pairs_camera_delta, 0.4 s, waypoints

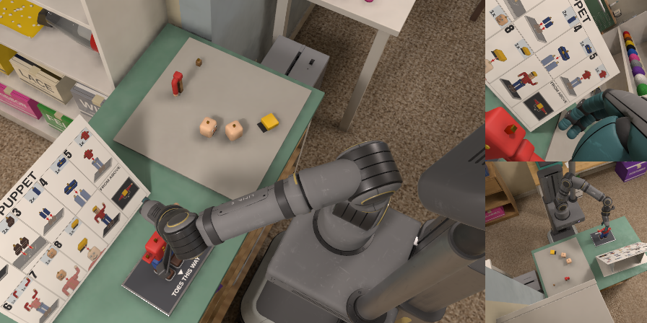R -165 121 1013, 10 26 96, -79 -57 23, 42, tips 12 12 104, 18 66 105, 3 66 105. Base. Camera 1198, 3 -45 -89

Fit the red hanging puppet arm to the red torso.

position x=-1 y=-98 z=+27 rotation rx=-0.1 ry=+0.2 rz=+0.3 grip=+1 thumb thumb_x=+0 thumb_y=+0 thumb_z=+0 index index_x=+0 index_y=-1 index_z=+0 middle middle_x=+0 middle_y=+0 middle_z=+0 | base forward=+1 left=+0 turn_left=-0.1
